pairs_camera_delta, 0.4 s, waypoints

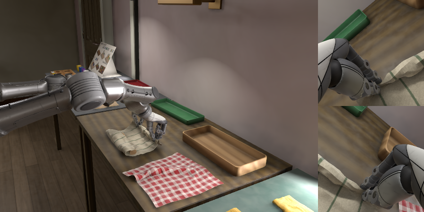R -13 147 1322, 0 94 34, 88 -16 45, 0, tips 17 40 135, 27 52 135, 8 51 135, -11 47 60. L -103 90 1479, 0 94 34, -88 16 -45, 0, tips 17 -40 136, 26 -53 135, 9 -52 136, -11 -47 60. Base. Camera 626, 1 -94 -34

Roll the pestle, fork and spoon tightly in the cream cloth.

R: position x=-7 y=-1 z=-5 grip=+1 thumb thumb_x=+3 thumb_y=+25 thumb_z=-10 index index_x=-3 index_y=-9 index_z=-4 middle middle_x=-3 middle_y=-10 middle_z=-6 ring ring_x=+0 ring_y=+0 ring_z=+0 | L: position x=-6 y=-1 z=-4 thumb thumb_x=+3 thumb_y=-28 thumb_z=-11 index index_x=-4 index_y=+11 index_z=-5 middle middle_x=-4 middle_y=+12 middle_z=-7 ring ring_x=+0 ring_y=+0 ring_z=+0 | base forward=+0 left=+0 turn_left=+0.0
